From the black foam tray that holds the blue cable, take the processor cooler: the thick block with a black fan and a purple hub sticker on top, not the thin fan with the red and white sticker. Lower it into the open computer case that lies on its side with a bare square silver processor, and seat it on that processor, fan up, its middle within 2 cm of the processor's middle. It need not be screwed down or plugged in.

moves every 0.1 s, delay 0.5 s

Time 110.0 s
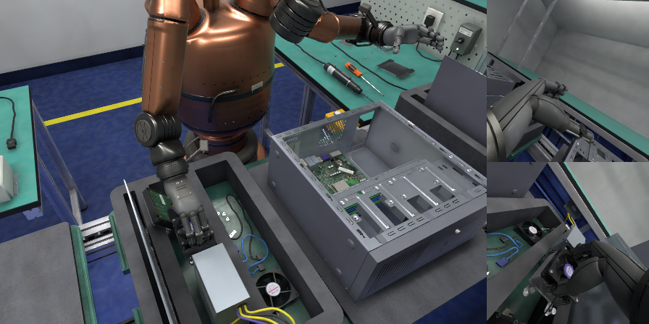C545 R477647354508598484545483413065t514501605i517578605m503578605r489578602e468541421 L607595448495500400405531505081t513510603i518411604m503411605r489410602e532580452

hold
hold
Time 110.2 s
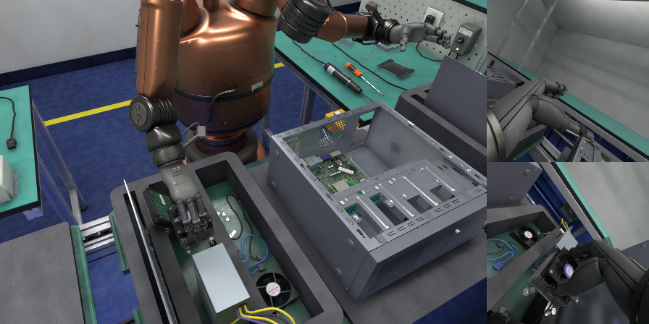C545 R477639355508598484545483413065t514501605i517578605m503578605r489578602e466534423 L611595450495500400405531505081t513510603i518411604m503411605r489410602e536581453

hold
hold
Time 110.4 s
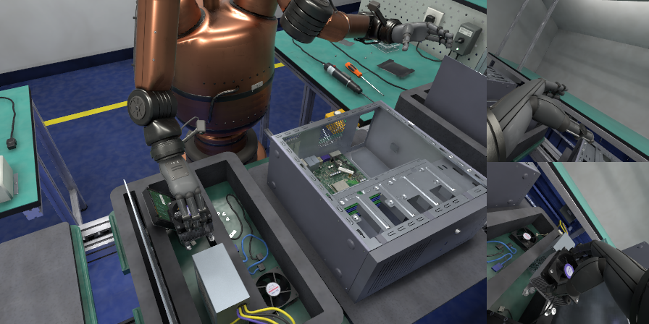C545 R477638355508598484545483413065t515501605i517578605m503578605r489578602e466533423 L611595450495500400405531505081t513510603i518411604m503411605r489410602e536581453

hold
hold
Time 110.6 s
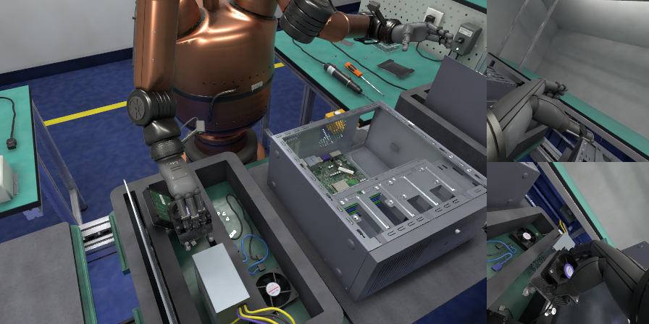C545 R477638355508598485545483413065t515501605i517578605m503578605r489578602e466533423 L611595450495500400405531505081t513510603i518411604m503411605r489410602e536581453

hold
hold
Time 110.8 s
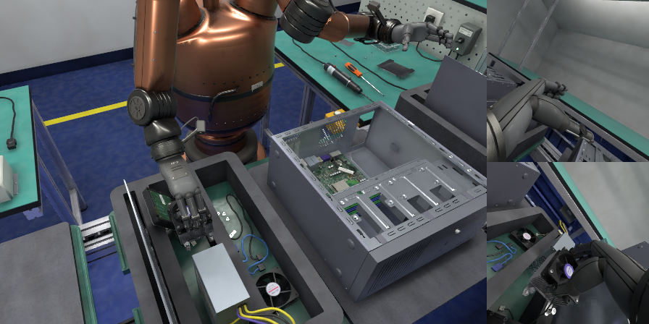C545 R477638355508598485545483413065t515501605i517578605m503578605r489578602e466533423 L611595450495500400405531505081t513510603i518411604m503411605r489410602e536581453

R505488504497497500500
R512476508493492501500
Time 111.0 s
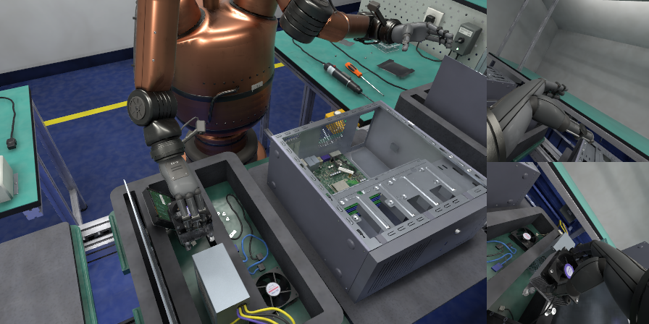C545 R477638355508598485545483413065t515501605i517578605m503578605r489578602e466533423 L611595450495500400405531505081t513510603i518411604m503411605r489410602e536581453

R518466511490488501500
R520462513489486501500e513478520
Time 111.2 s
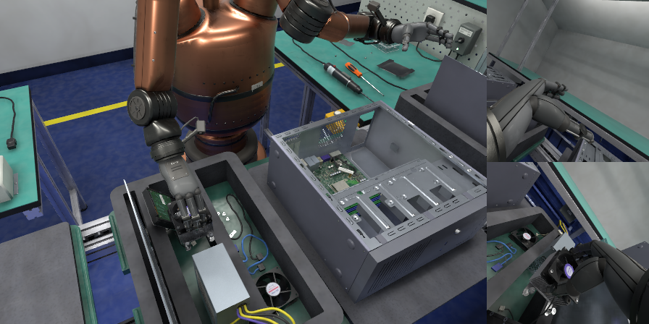C545 R477638355508598485545483413065t515501605i517578605m503578605r489578602e466533423 L611595450495500400405531505081t513510603i518411604m503411605r489410602e536581453

R522462514489485501500e514479521
R525464516490485501500
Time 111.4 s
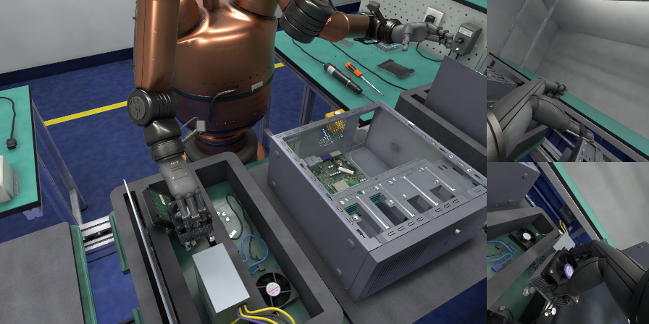C545 R477638355508598485545483413065t515501605i517578605m503578605r489578602e466533423 L611595450495500400405531505081t513510603i518411604m503411605r489410602e536581453

R528468517490484502500e514483521
R531472519491484502500e516487520
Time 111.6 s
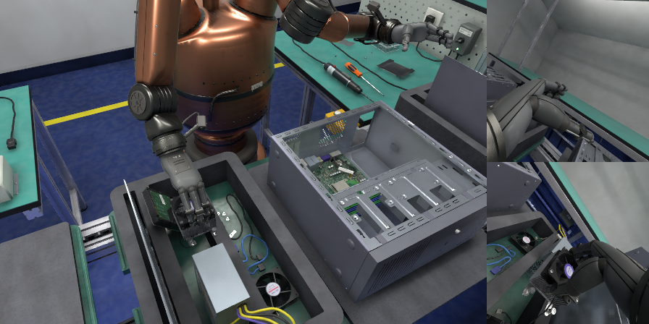C545 R479633356508598480550479416065t515501605i517578605m503578605r489578602e467529426 L611595450495500400405531505081t513510603i518411604m503411605r489410602e536581453

R535476520492483502500
R537480521493483502500
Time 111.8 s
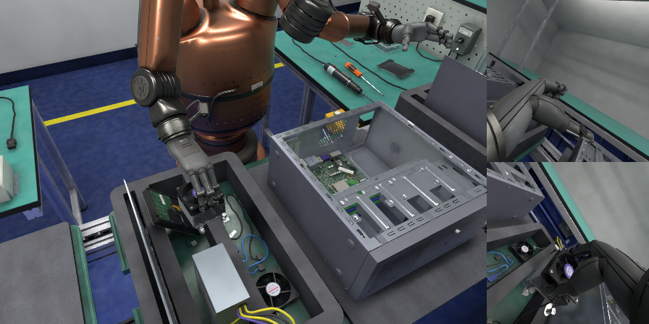C545 R483625359510596473558473424065t515501605i517578605m503578605r489578602e470525430 L611595450495500400405531505081t513510603i518411604m503411605r489410602e536581453

R541486524495482502500
R544491525496482502500
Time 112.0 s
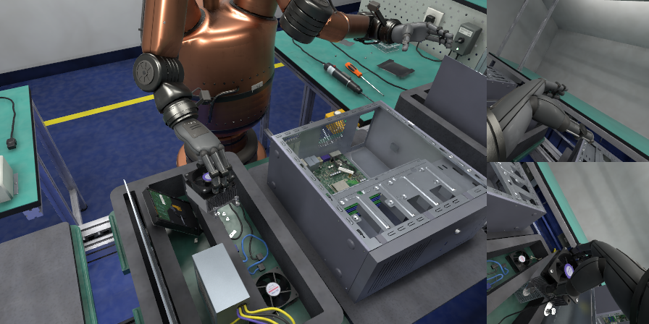C545 R489618362513594467567467433064t515501605i517578605m503578605r489578602e472520434 L611595450495500400405531505081t513510603i518411604m503411605r489410602e536581453

R546496525497482502500
R546500526499483503500
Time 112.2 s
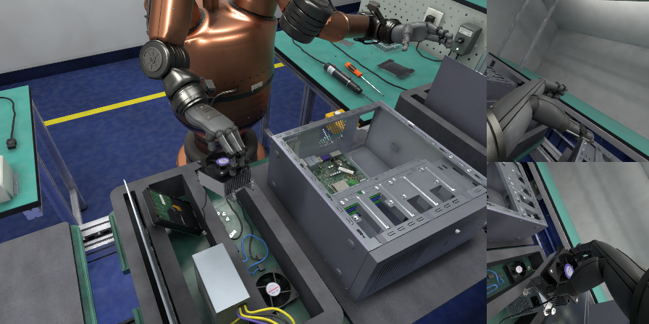C545 R495612366516591463575464444064t515501605i517578605m503578605r489578602e476517439 L611594450495500400405531505081t513510603i518411604m503411605r489410602e536581453

R547502526499483503500
R547503526499483503500
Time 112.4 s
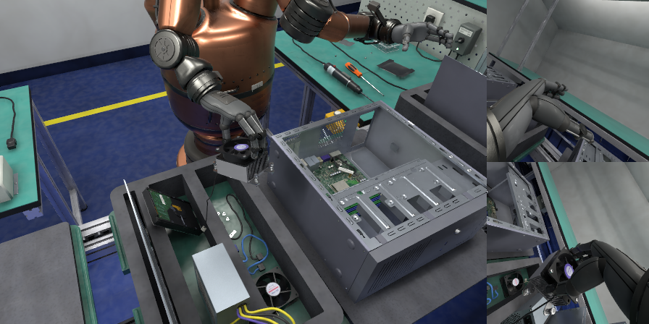C545 R504607370519590460582463456064t515501605i517578605m503578605r489578602e477514442 L611595450495500400405531505081t513510603i518411604m503411605r489410602e536581453

R546507525500482503500
R544511524501482504500
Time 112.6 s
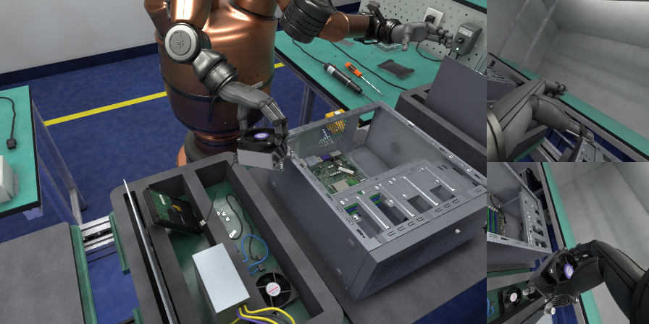C545 R513605375523589460587463469064t515501605i517578605m503578605r489578602e480513445 L611595450495500400405531505081t513510603i518411604m503411605r489410602e536581453

R540517521503483505500
R537522520504483506500
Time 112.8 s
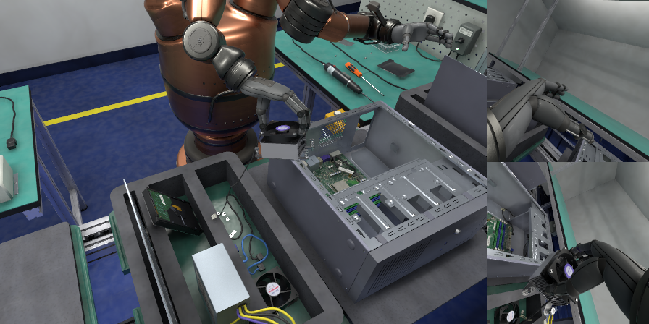C545 R523606381526589462591465480064t515501605i517578605m503578605r489578602e483514447 L611595450495500400405531505081t513510603i518411604m503411605r489410602e536581453

R532529517505483506500
R527534514506484507500
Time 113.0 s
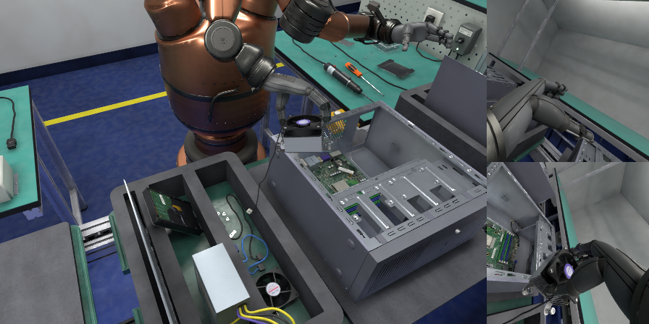C545 R533607387529589465594467493064t515501605i517578605m503578605r489578602e486515449 L611595450495500400405531505081t513510603i518411604m503411605r489410602e536581453

R521539510508485508500
R518542508508486508500
